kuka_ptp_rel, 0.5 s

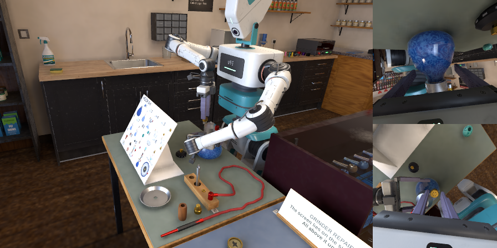R joints 106 9 -100 115 -77 76 155, 291 24 198, -3 1 -100, -79 -61 2, 37. L joints 68 37 -107 77 -28 83 -122, 289 81 98, -72 -63 -28, 66 -75 0, 128. Torso joints 380. Base. Camera 907 1040 687, -41 -81 -42, -90 43 3

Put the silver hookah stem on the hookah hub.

R: PTP_REL {A1 -8.89, A2 9.25, A3 5.62, A4 -4.36, A5 8.34, A6 3.73, A7 -40.10}
R: GRIP(77.2)
L: PTP_REL {A1 6.27, A2 1.51, A3 0.48, A4 -12.06, A5 2.51, A6 15.63, A7 -1.61}
L: GRIP(87.8)
